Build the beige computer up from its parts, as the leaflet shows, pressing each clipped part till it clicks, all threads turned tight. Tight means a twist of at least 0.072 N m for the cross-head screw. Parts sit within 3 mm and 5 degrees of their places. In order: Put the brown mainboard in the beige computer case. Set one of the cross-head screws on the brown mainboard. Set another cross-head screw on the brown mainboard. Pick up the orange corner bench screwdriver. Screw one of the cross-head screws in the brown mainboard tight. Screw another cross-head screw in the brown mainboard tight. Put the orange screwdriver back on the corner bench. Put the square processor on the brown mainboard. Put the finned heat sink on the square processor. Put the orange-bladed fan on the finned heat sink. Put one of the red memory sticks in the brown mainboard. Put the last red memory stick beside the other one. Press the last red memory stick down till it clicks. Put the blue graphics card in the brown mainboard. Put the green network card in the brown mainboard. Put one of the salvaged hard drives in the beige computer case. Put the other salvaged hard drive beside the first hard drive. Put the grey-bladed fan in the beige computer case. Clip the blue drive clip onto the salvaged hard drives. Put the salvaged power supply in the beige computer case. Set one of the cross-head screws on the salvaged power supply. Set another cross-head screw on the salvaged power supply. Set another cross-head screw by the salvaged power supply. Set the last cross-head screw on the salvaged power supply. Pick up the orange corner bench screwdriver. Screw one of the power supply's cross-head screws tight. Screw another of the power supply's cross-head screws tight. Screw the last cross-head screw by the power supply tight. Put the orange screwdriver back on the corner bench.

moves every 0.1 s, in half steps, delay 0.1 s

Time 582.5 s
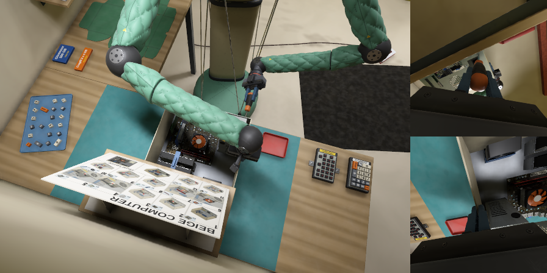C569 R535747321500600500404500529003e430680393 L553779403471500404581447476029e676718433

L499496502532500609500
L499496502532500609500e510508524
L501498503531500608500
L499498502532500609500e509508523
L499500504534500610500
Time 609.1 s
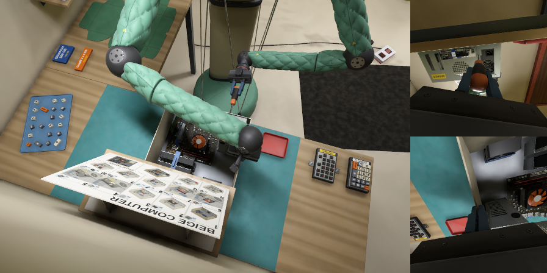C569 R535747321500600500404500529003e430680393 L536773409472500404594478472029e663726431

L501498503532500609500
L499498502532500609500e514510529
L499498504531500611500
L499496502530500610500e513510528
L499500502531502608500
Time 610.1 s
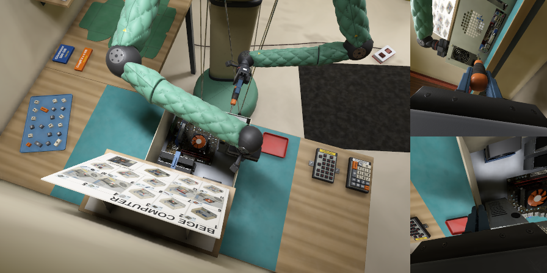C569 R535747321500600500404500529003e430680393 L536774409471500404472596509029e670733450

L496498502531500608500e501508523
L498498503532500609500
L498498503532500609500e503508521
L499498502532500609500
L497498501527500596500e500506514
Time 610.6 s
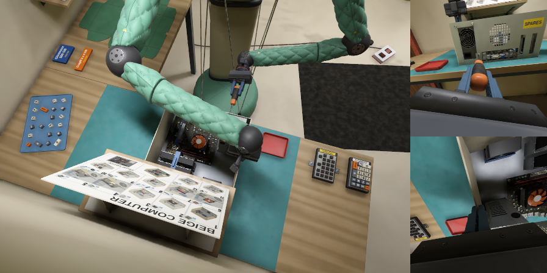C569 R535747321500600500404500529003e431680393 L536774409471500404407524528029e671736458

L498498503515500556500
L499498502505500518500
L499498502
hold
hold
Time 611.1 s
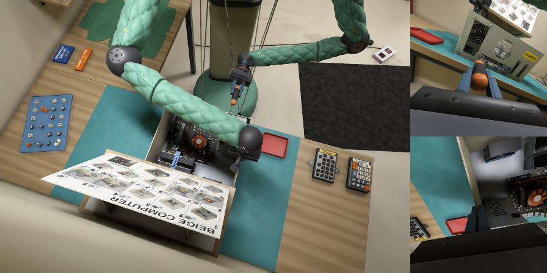C569 R535747321500600500404500529003e431680393 L536774409471500404407478528029e671737461

L499496502
L497496501
L496496495
L494496491495500487500
L496496495483500447500e495494475
L497496498471500410500
L498496496466500393500e494488462
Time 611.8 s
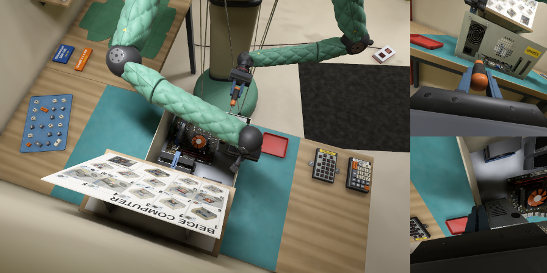C569 R535747321500600500404500529003e431680393 L535774408471500404404495529029e671737459

L498498496466500390500
L498496496465500387500e494486459
L498496496465500387500e493484457
L498496496466500390500
L498496496464500389500e489486459
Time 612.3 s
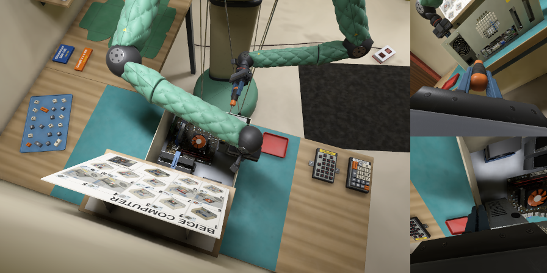C569 R535747321500600500404500529003e431680393 L536773408471500404448584516029e670734451

L497496498465500387500
L497496498465500387500e486484457
L497496498465500387500e484484456
L495496497465500387500e483482454
L495496497466500390500e481482456
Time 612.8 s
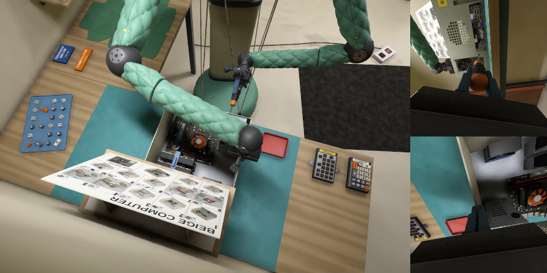C569 R535747321500600500404500529003e431680393 L536773408471501404545588487029e668730442

L497496498465500387500
L497496498465500387500e481482453
L497496498465500387500
L495496497466500390500e476480450
L497498498466500390500
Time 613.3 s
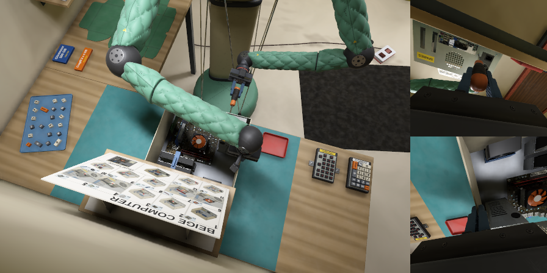C569 R535747321500600500404500529003e431680393 L535773408472501404596502472029e664726432

L497498498465500387500e473474448
L497498498465500387500
L497498498465500387500e468472447
L497498498465502384500
L497498498469500397500e467472449
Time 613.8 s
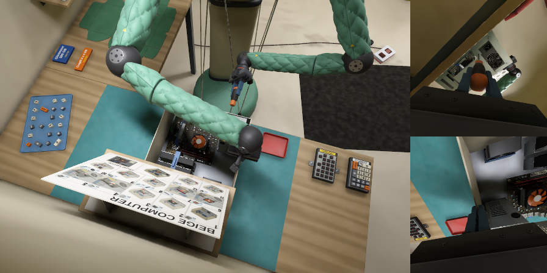C569 R535747321500600500404500529003e431680393 L535773408472500404549414485029e657721421

L498498496480500440500
L497498498493500478500
L498496496
hold
L498496499499500504500
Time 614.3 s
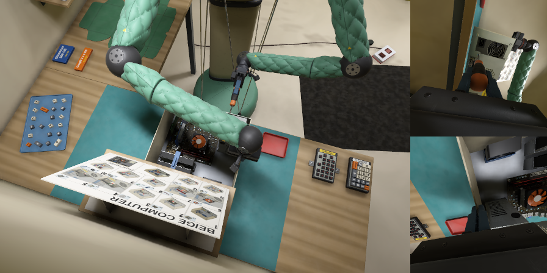C569 R535747321500600500404500529003e431680393 L535773408472500404503400499029e653718415

L499498504503500514500e520512523
L500498510508500534500e533524547
L502496511519500571500e536526554
L502496508529500600500e532520546
L499496504531502611500
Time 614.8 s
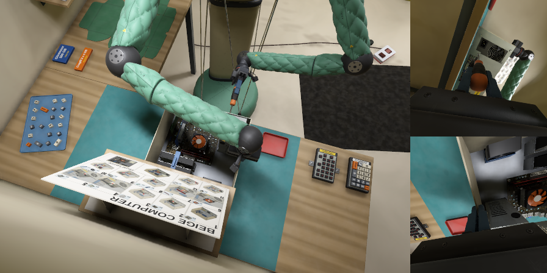C569 R535747321500600500404500529003e430680393 L535773409472500404530405491029e658722423

L498496503534500615500e525516541
L498496503533500612500
L498496503531500608500e516514533
L501498503531500608500
L501498503531500611500e516510530
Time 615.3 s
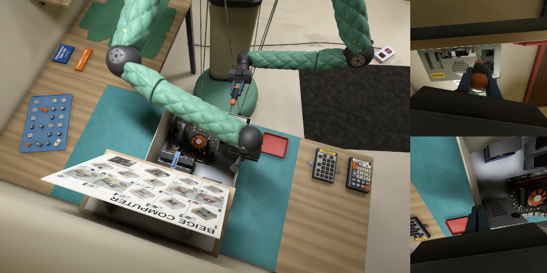C569 R535747321500600500404500529003e430680393 L536773409472501404594480472029e664727434

L501498503531500611500
L499496502531500608500e511510527
L501500503532500606500
L499498502532500609500e511510527
L498498503531500608500
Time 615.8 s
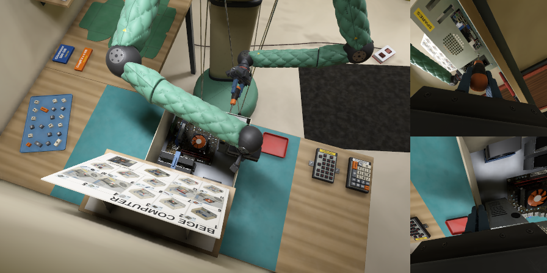C569 R535747321500600500404500529003e430680393 L536773409471500404564575481029e668731444

L499498502531500608500e506508523
L499500504532500609500
L499498502532500606500e506508523
L498498503532500609500e504508522
L499498502531500611500
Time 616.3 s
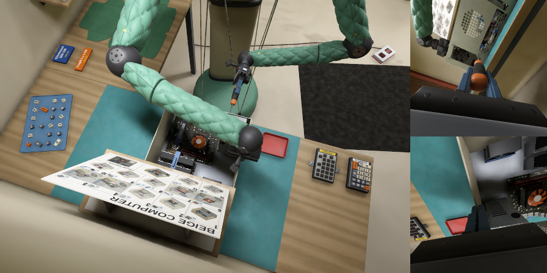C569 R535747321500600500404500529003e431680393 L536773409471500404472596509029e670734453

L498498503531500611500e503508524
L498498503531500608500
L497498501531500608500e502508518
L498500503531502608500
L498498503526502593500e501506513
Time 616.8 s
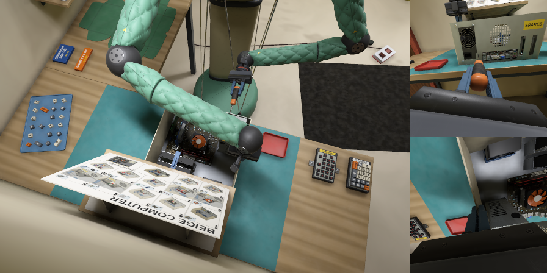C569 R535747321500600500404500529003e431680393 L536774409471500404407522528029e671737460

L498498503516500552500
hold
hold
L498496499
hold
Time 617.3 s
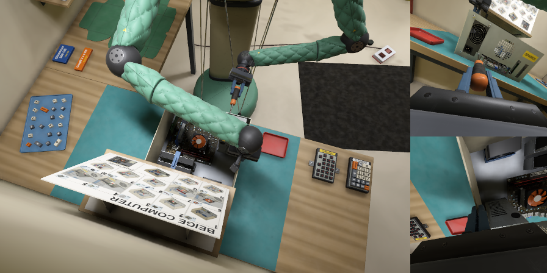C569 R535747321500600500404500529003e431680393 L536774409471500404407478528029e672738463

L497496493
L496496492497500493500
L497498493486500457500e496494478
L498498496473500414500
L498498496466500393500e495488465
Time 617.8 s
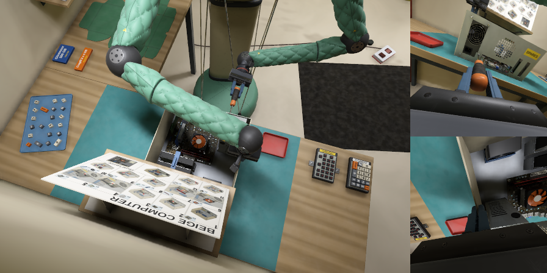C569 R535747321500600500404500529003e431680393 L535774408471500404405490529029e671738461

L498498496466500390500e493488461
L498498496465500384500
L498498496465500384500e493486461
L498496496467500388500
L498496496465500387500e490484457
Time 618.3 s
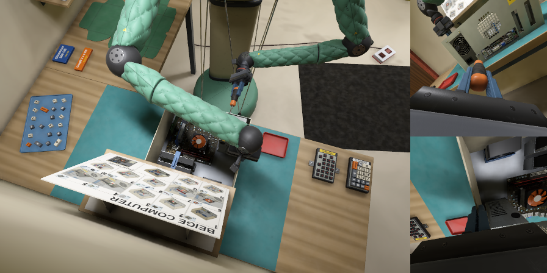C569 R535747321500600500404500529003e431680393 L536774408471500404444581517029e671735454

L498498496464500389500
L495496497466498390500e488486458
L495496497465498387500
L495496497465500387500e484484456
L498496496466500390500e486482452
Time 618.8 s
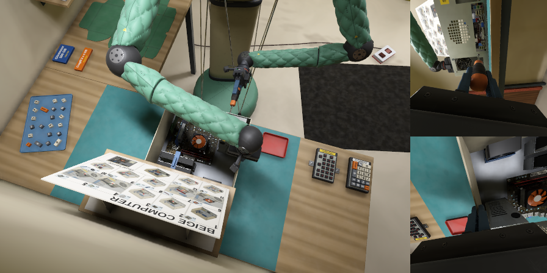C569 R535747321500600500404500529003e431680393 L536773408471501404541591488029e669731445

L498496496465500387500
L496498495465500387500e484482456
L495496497465500387500
L495496497464500386500e478480451
L495498497464500386500e477478448
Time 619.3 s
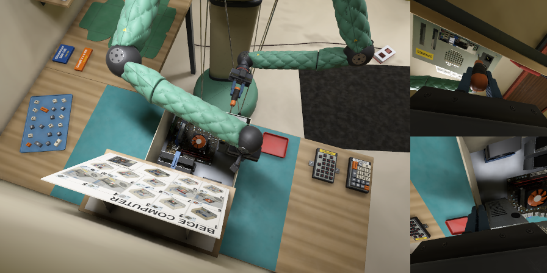C569 R535747321500600500404500529003e431680393 L535773407471501404595509471029e665728436

L495498497465500387500
L496498495465500387500e476476450
L498498496467500388500
L496498495466500385500e470472444
L498498496466500390500
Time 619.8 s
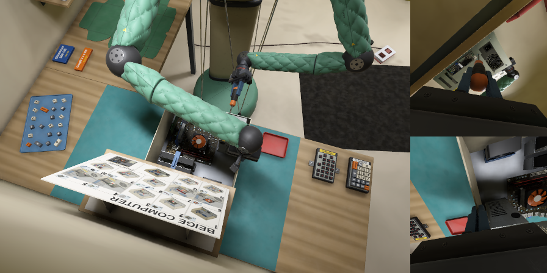C569 R535747321500600500404500529003e431680393 L535773408472500404554418484029e660723425

L496498495478500429500
L498498496490500472500
hold
hold
L497496498503500514500e501496496
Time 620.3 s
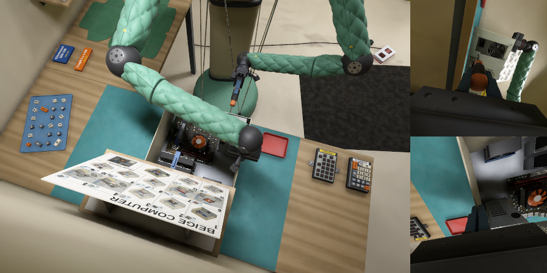C569 R535747321500600500404500529003e431680393 L535773408472500404505400499029e656720419

L497496501508500524500
L499496504
L502498508502500511500
L500498510511500544500
L500496507524500586500e522514532
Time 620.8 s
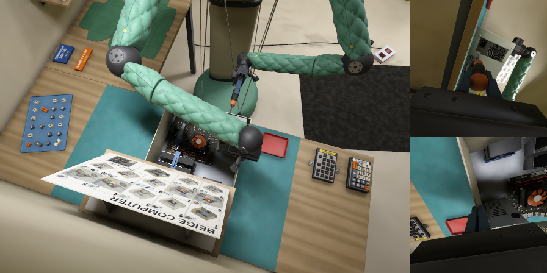C569 R535747321500600500404500529003e430680393 L535773408472500404517402495029e657721420

L501496506531500611500
L499496504534500615500e525516538
L499498504532500613500
L499496502531500611500e519512532
L501498503532502609500
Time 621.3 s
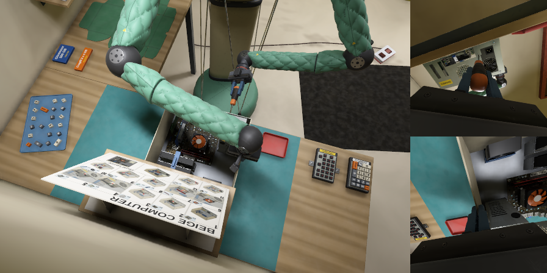C569 R535747321500600500404500529003e430680393 L536773409472500404587458474029e663726431

L499496502531502608500e516510530
L501498503532500609500
L499498502532500609500e511512529
L501498503531500608500
L499498502531500608500e508510527
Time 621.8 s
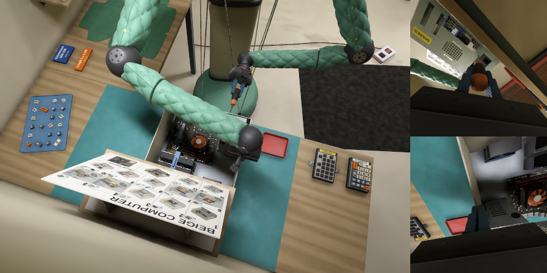C569 R535747321500600500404500529003e430680393 L536773409471501404579557476029e667730441

L498500503532500606500
L499498502532500606500e506508523
L498500503534500610500
L497496501531500611500e504508522
L498498503532500609500
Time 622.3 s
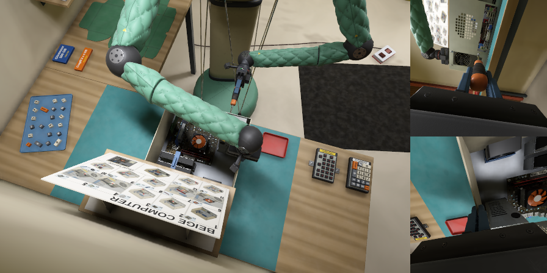C569 R535747321500600500404500529003e431680393 L536773408471500404494600502029e670733450

L498498503532500609500e504508522
L499500504531500608500
L498498503531500608500e503510521
L498498503532500609500
L497498501532500609500e502508518
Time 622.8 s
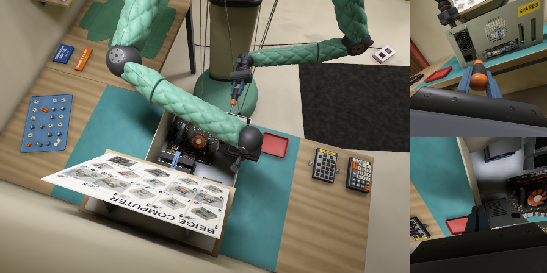C569 R535747321500600500404500529003e431680393 L536774409471500404415545526029e671736458

L498498503529500600500
L499496502516500562500
hold
hold
L497498501500500500500
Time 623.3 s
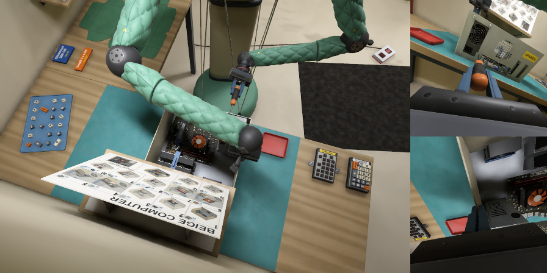C569 R535747321500600500404500529003e431680393 L536774409471499404407477528029e672738463

hold
L496496499
L496496495
L496496492497500493500e495494479
L497498493486500457500e495490472
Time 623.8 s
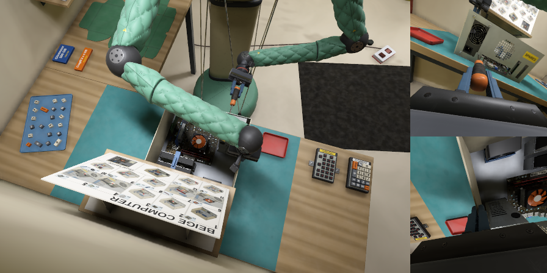C569 R535747321500600500404500529003e431680393 L535774408471500404407477528029e671738463

L498498496473500414500
L498498496466500393500e496490463
L498496496465500387500
L496496495466500385500e494486459
L496496495465500387500
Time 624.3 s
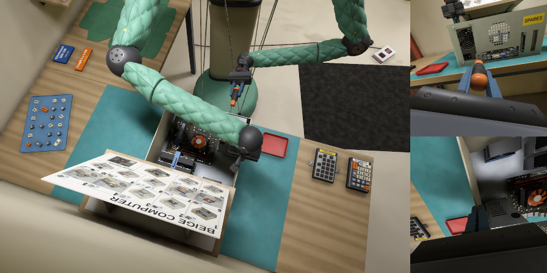C569 R535747321500600500404500529003e431680393 L536774407471500404416549525029e671736456

L496496495465500387500e490486457
L496496495465500387500
L495496497465500384500e489484456
L495496497464500386500e487482455
L495496497465500387500e487482455
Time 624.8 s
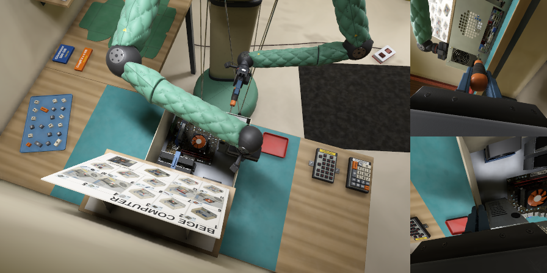C569 R535747321500600500404500529003e431680393 L535773407471501404499600501029e669733448

L496496495465502387500
L496496495465502384500e487482455
L496498495465502384500e483480450
L495498497465500387500
L495498497464500386500e482480452
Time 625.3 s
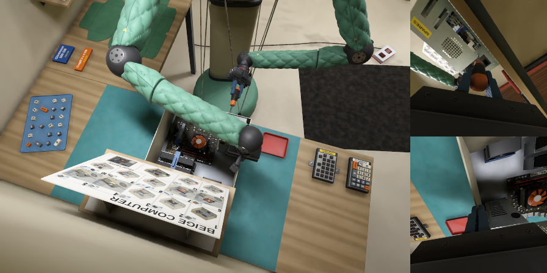C569 R535747321500600500404500529003e431680393 L535773408471501404583550476029e666729439

L496498495465502387500
L496496495466502385500e478476447
L496498495469500397500
L496498495479500435500
hold
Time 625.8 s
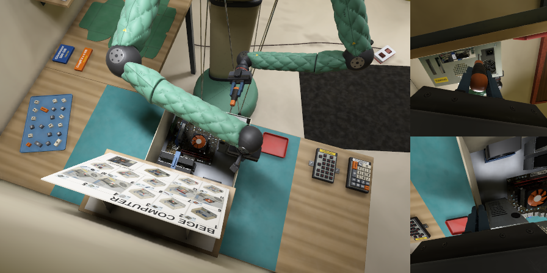C569 R535747321500600500404500529003e431680393 L535773408472500404584452475029e661725429

hold
L496496495497500491500
L498496496487500455500e487484472
L498498496477500427500
L498498496480500440500
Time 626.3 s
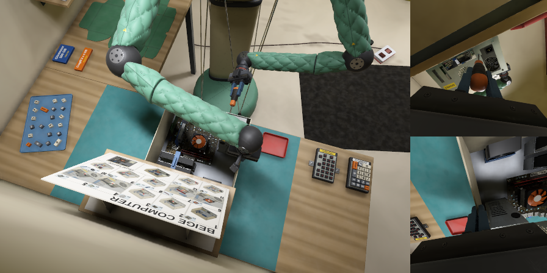C569 R535747321500600500404500529003e431680393 L535773408472500404571433479029e660724426

hold
L498496496497500493500
hold
L495498497497500491500
L495498497486500457500e483484472
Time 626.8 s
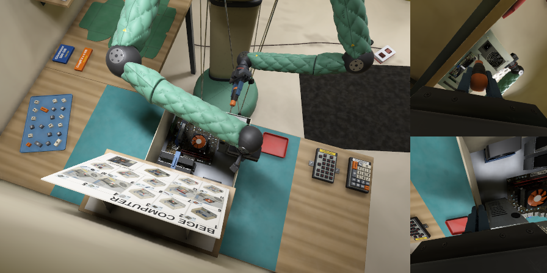C569 R535747321500600500404500529003e430680393 L535773408472500404552416484029e659723424

L496498495477500427500
L496496495482500442500
L496498495492500473500
hold
L498498496
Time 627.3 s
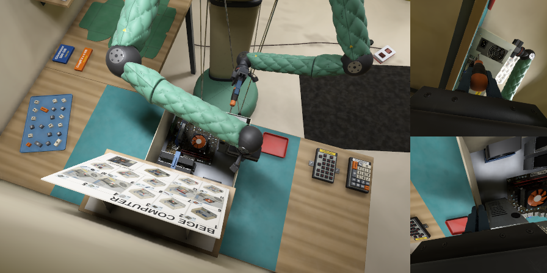C569 R535747321500600500404500529003e431680393 L535773408472500404519402494029e656721419

R498496503500500500514
hold
hold
hold
R499494502 L498498496500500500500
